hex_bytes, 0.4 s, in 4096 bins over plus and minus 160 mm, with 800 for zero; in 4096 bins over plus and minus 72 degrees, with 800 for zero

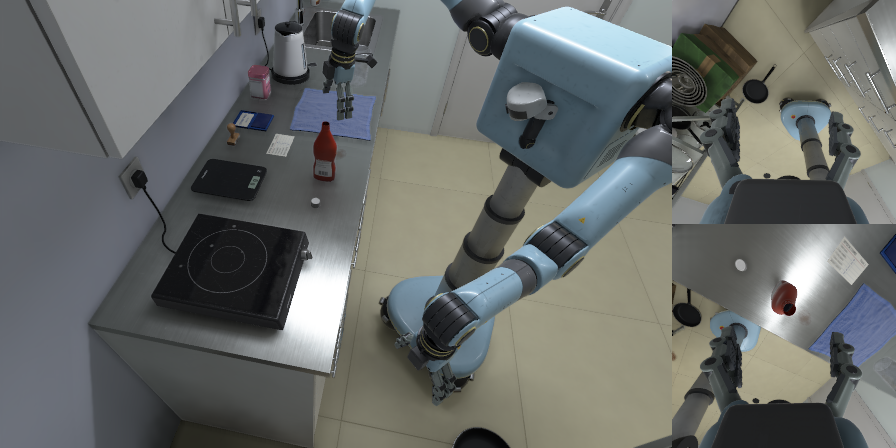R 25 624 1002, -10 99 7, -43 -10 90, 104. L 209 785 286, 0 100 0, -57 0 82, 104. Camera 916, 4 76 65, 100 -5 0

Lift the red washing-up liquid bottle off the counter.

602772A3F77887E8D90008007FE800800800800000
